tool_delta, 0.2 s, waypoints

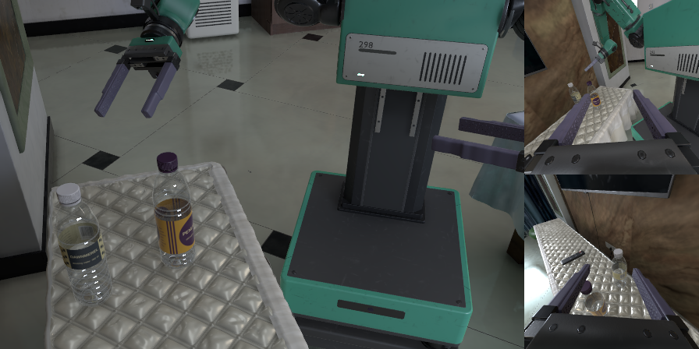R -211 369 721, -27 42 -86, -91 19 38, 80. L 248 326 570, -77 14 62, 63 13 76, 80. Camera 648, 0 56 83, 100 0 0

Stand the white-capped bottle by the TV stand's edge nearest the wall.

R518513566491477485500 L500500500500500500500
